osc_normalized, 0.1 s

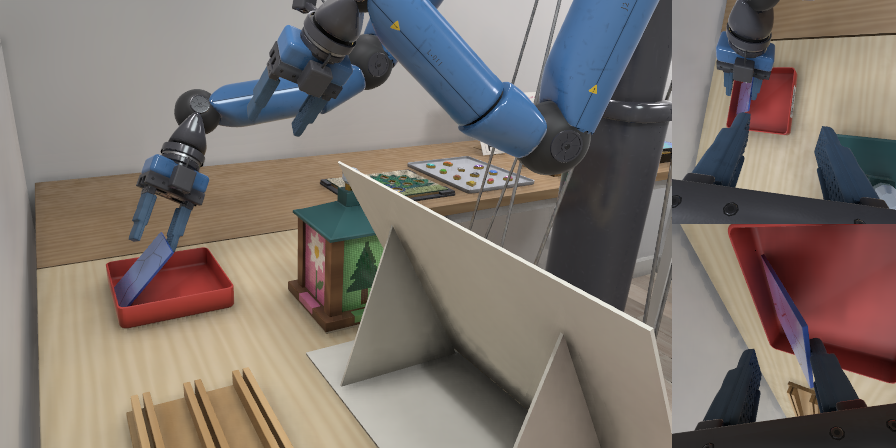R 691 -29 98, 38 50 -78, -85 -14 -51, 45. L 509 39 294, 38 -47 -80, -92 -12 -37, 60. Base. Camera 668 826 442, -28 -89 -36, -96 29 3

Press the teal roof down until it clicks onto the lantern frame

[0.000, 0.000, 0.000, 0.000, 0.000, 0.000, 0.04, 0.000, 0.000, 0.000, 0.000, 0.000, 0.000, -0.28, 0.000, 0.000, 0.000]
